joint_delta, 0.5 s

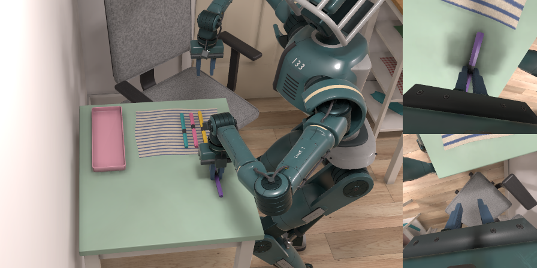R joints 110 66 -116 129 -88 79 -33, 349 -257 68, 0 0 -100, 100 6 0, 36. L joints 79 54 -93 128 -103 85 -9, 342 186 12, 0 0 -100, -99 -12 0, 13. Torso joints 296. Base. Camera 533 1356 1290, -8 -72 -68, -100 6 6

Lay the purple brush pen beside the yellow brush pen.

R501500501500502501500500 L558434521502566542556494 T499 B500500500
